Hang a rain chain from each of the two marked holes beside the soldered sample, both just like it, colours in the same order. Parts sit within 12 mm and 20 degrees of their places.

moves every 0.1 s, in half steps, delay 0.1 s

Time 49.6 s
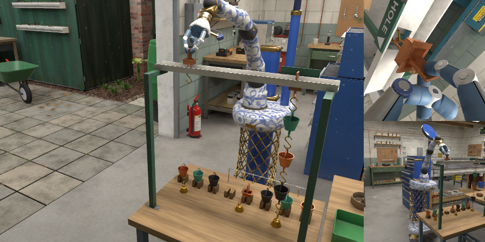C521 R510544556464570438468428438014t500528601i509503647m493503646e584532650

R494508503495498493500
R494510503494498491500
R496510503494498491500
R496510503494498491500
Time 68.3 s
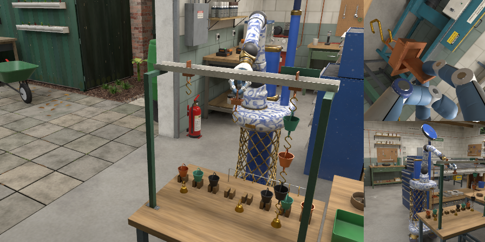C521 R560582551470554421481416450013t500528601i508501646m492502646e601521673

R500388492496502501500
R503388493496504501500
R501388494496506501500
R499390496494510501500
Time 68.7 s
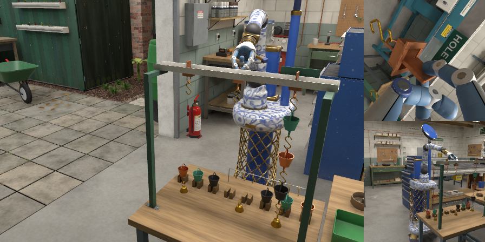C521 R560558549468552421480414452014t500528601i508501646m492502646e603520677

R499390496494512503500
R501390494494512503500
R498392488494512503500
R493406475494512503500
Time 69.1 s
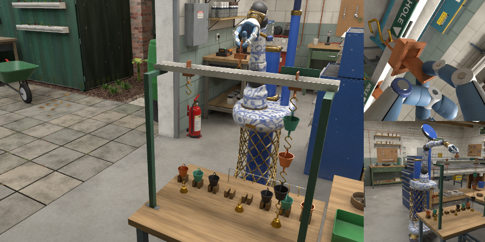C521 R560534548461549422478413457013t500528601i508501646m492502646e603520675

R482434449496508503500
R474470432500506500500
R472510430506502497500
R479536445509500494500
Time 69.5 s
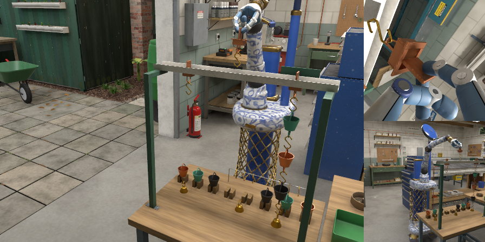C521 R556523537457549424475413458014t500528601i508501646m492502646e593525661

R487552466513500491500
R492558481515500491500
R496556489513500493500
R498552490509500496500e486510489
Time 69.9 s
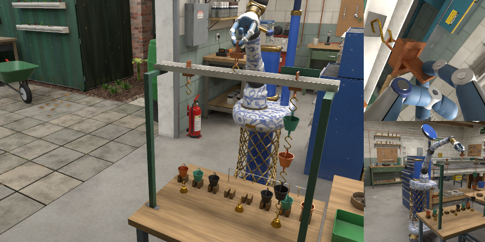C521 R553535530460559430470419450014t500528601i508501646m492502646e587532648

R500546492507500497500
R501534496506500497500
R502516498504500497500
hold
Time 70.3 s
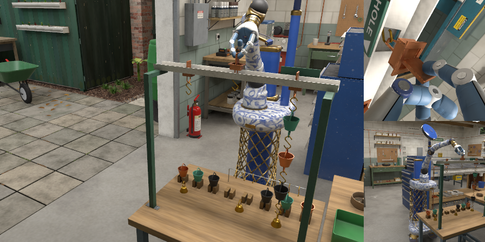C521 R554544529461563433468423445013t500528601i508501646m492502646e585534647

hold
R500500502
hold
hold
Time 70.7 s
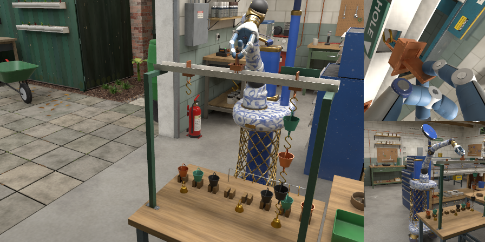C521 R554544529462564433468423445014t500528601i508501646m492502646e585534646

hold
hold
hold
hold
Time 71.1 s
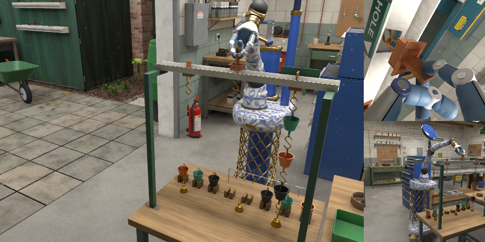C521 R554544529462564433468423445013t500528601i508501646m492502646e585534646

R498502502497500496500
R497506505497500493500
R495508507494498491500
R495508507494498491500
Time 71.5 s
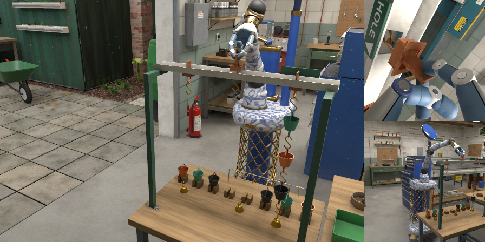C521 R553545530464564432465423447014t500528601i508501646m492502646e584533648

R495508507494500491500
R495508507494500491500
R497508507494498491500
R497508507494498491500
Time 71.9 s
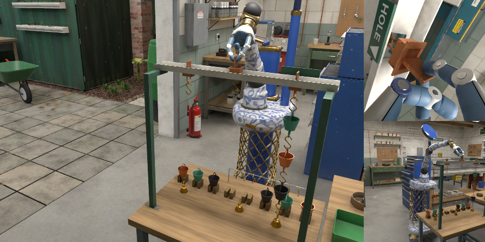C521 R552547531468563429460423450014t500528601i508501646m492502646e583532652

R497510505496498491500
R496510503496496491500
R496510503497498493500
R498510502
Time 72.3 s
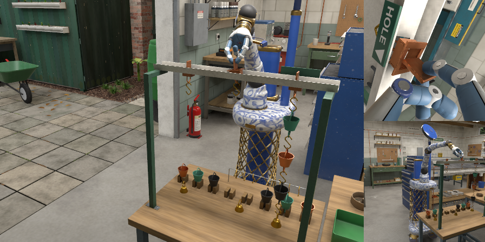C521 R552549531474562426456424452013t500528601i508501646m492502646e581531655

R500512502
R496508501500502502500
R492502502503504504500
R496504499503504506500
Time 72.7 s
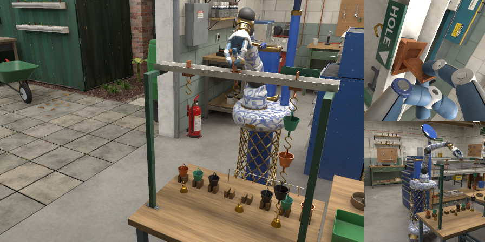C521 R551551532473562426456424452014t500528601i508501646m492502646e581531656

R501508496506504509500
R505508495506502511500
R507508497506500511500
R506508497506500511500
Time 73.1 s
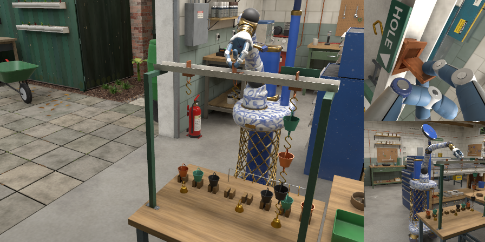C521 R551553531468563429460423450013t500528601i508501646m492501646e582531654

R506508497506502509500
R507508497504502509500
R506508497503500507500
R506506499503500506500
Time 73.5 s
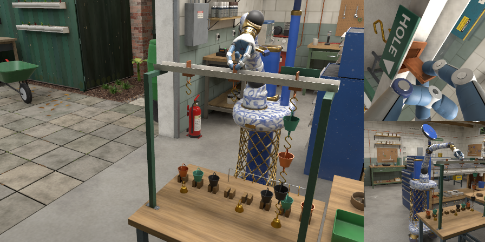C521 R552555530463563432465422448014t500528601i508501646m492501646e584531652

hold
hold
hold
hold
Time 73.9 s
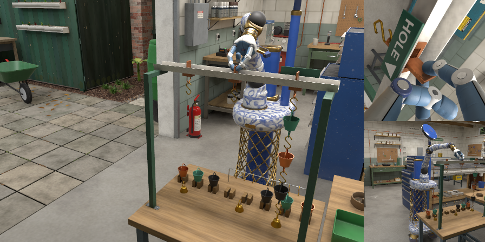C521 R553555530462563432466422447014t500528601i508501646m492501646e585531652

Rt500500501i509505499m491505499
hold
Rt500500499i509505499m491505499
Ri510507500m490506500
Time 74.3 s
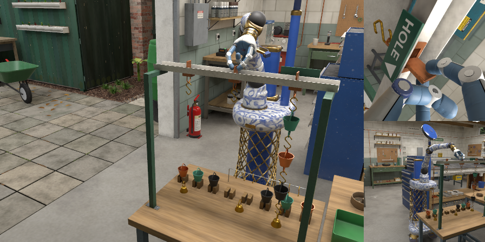C521 R553555530462563432466422447022t500528602i514505645m486505645e585531652

Ri510508501m490507501
Ri506506502m494506502
Rt500500501
Rm500502501
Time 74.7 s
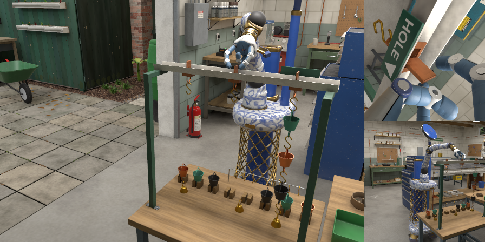C521 R553555530462563432466422447038t500528601i524512646m476513646e585531652

Rt500500501
Rt500500501
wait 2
Ri514509500m485509500
Rm485509501
Ri515509500m485509500
Ri509506500m491505500
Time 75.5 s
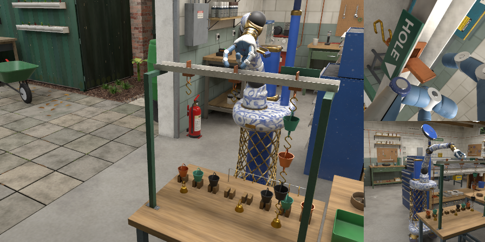C521 R553555530462563432466422447054t500529602i533519647m467519647e585531652

hold
hold
hold
Ri501500500
hold
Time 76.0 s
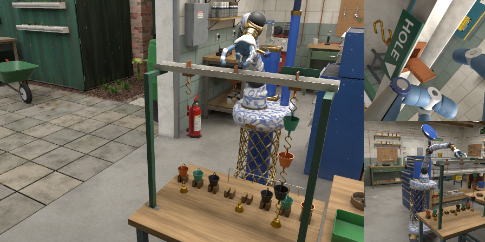C521 R553555530462563432466422447067t500529602i542524647m458524647e585531652

hold
hold
R509478515
R519456533
R534454561500498500500
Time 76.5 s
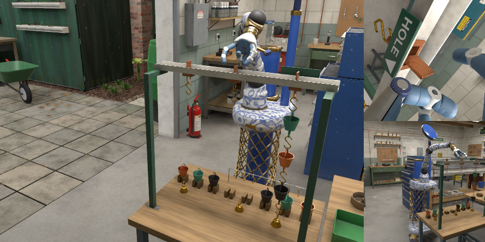C521 R554552532462563432466422447067t500528602i542524647m458524647e586530653

R546472581
R552504588500496500500
R553536581502492500500
R540570561504488499500
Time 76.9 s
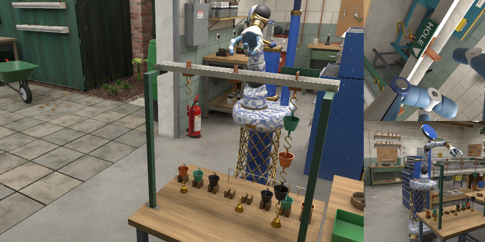C521 R564550549463562431468422447067t500529602i542524647m458524647e597522669

R530592541504484499500
R519604523502480498500
R512608512502480498500
R509610506502480500500
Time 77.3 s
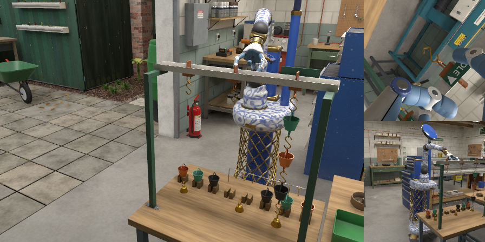C521 R570570557472563428475422442067t500528602i542524647m458524647e609519679

R511612504502480500500
R511610504502480500500
R513610506502480500500
R517610503502482500500
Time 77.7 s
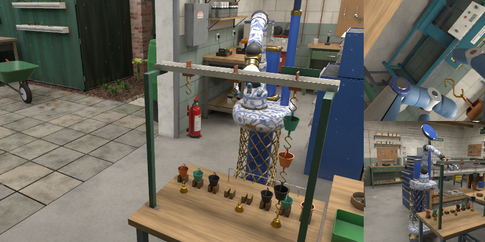C521 R572594558482564425484423439067t500528602i542524647m458524647e604520677

R523608502502484500500
R531606500502486500500
R536604499502490500500
R544602497502494500500
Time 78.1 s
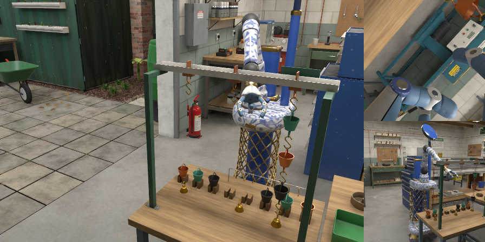C521 R578617558490564424490424436067t500528602i542524647m458524647e591523669

R552600494
R558594493502500502500
R562592492504504501500
R566588491504506499500
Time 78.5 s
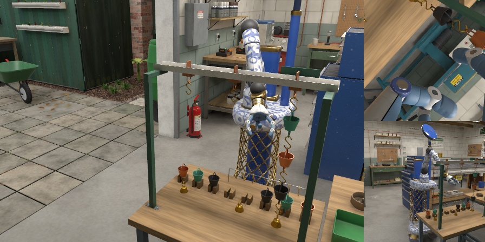C521 R589639557491565425492424435067t500528603i542524647m458524647e586530653

R569586491504506499500
R569586489504508499500
R569586489502508502500
R569584491502508502500
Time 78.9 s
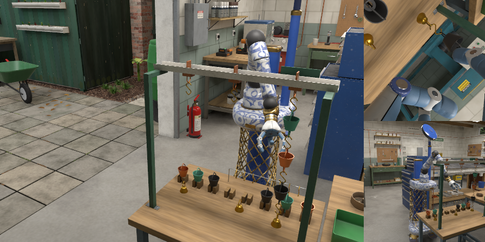C521 R604658555488568427488426434067t500529602i542524647m458524647e590541633

R569584491504508499500
R567588489504506499500
R561590490502506500500
R549594488502506500500
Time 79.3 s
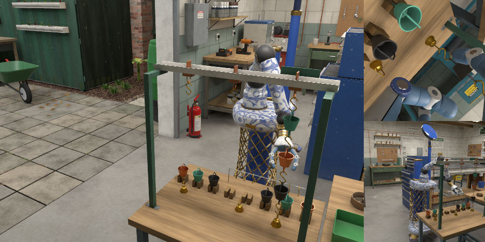C521 R618677552483569430484428433067t500528602i542524647m458524647e600557617

R534594487
R516580489
R502556491e498556480
R499528496e490532490
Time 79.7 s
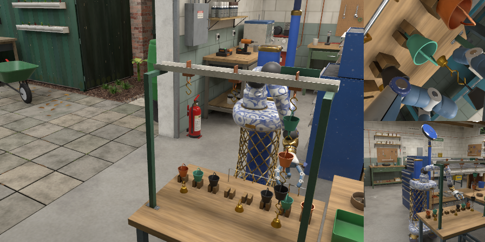C521 R624696550482570431483428432067t500528602i542524647m458524647e607576607

R498508498e493510497
hold
R500498500
hold
hold
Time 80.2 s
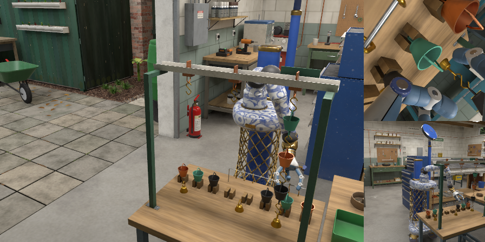C521 R624698549482570431483428432067t500528602i542524647m458524647e606580606

R497516486
R493536473
R492544469
R492542471
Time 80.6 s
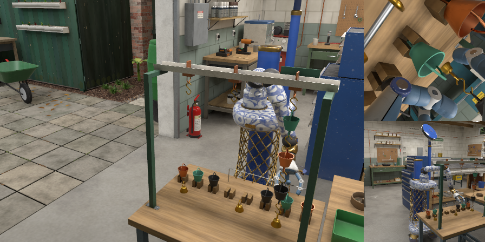C521 R623703545482570431483428432067t500528603i542524647m458524647e606584605

R495534476
R497526484
R497514493
R498504498
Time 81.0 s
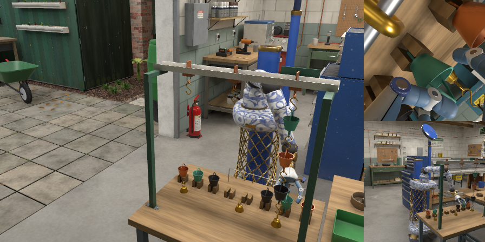C521 R622710541482570431483428432067t500528602i542524647m458524647e606592604

hold
hold
Ri491495500m509495500
Ri485492500m515491500
Ri485492500m515491500
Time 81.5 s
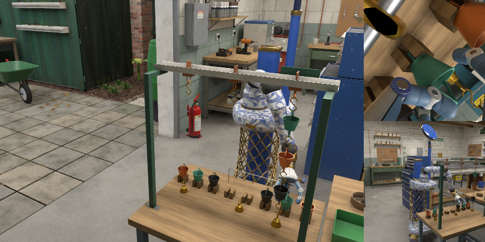C521 R622710541482570431483428432065t500528602i540523647m460523647e606592604

Ri488493500m513493499
Ri485492498m516492497
Ri484493497m516493497
Rm515495497
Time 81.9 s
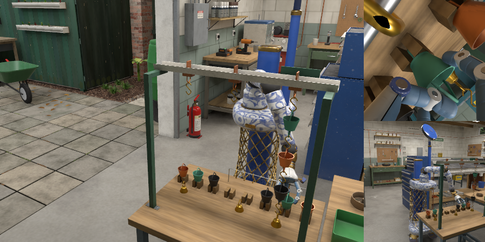C521 R622710541482570430483428433049t500528602i531515648m469515648e606592604

Ri485496497
Rm515497497
Ri486497497
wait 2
R500470500
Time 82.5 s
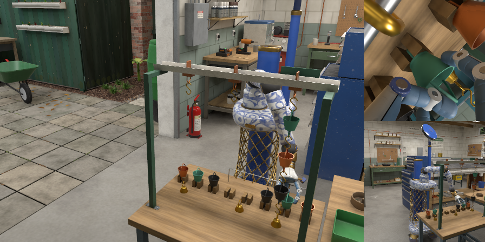C521 R622710541482569430483428433048t500529602i531515649m469514649e606592604

R500440502500498500500
R502428508498486500500
R503434516498474502500e467438519
R502448520498468502500
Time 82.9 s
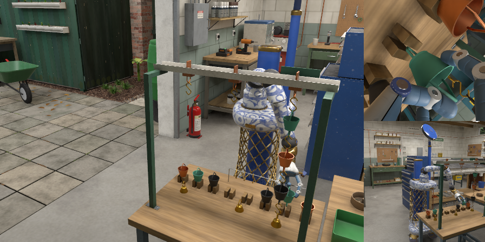C521 R622700542485569429486428432048t500528602i531514649m469514649e605582606

R502462522498464502500
R503468524498464502500
R502468522496464503500
R504470522496462503500
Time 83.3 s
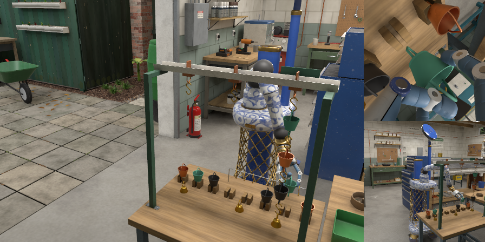C521 R624690546502568427505427432048t500528602i532514649m469513649e596573610

R505472524498462502500
R505472526498464502500
R505476526496464503500
R507482527497462505500
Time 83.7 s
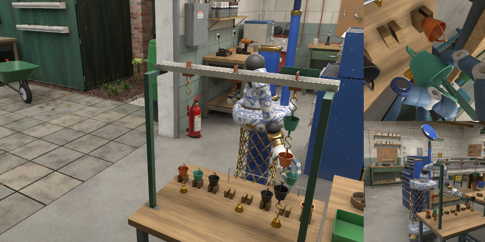C521 R625684552520567429524426437048t500528602i532514649m469513649e587567615

R509488527499462504500
R510492529499464506500
R510494531497464507500
R512496530497464505500
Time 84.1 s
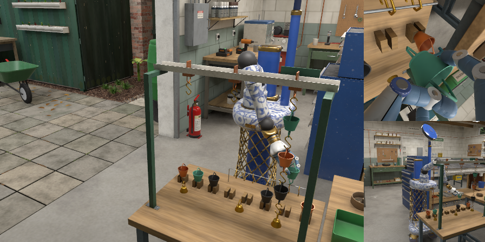C521 R627681558536567435544427448048t500528603i532514649m469513649e579565619

R512496530499464504500
R512496530499464506500
R514498530499464506500
R514498530499462506500
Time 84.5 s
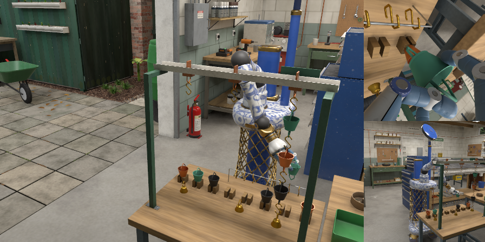C521 R630680565549568446559428463048t500529602i532514649m469513649e571565623

R512496530497462507500
R514496532497464507500
R514502530499466504500
R511526524499470504500
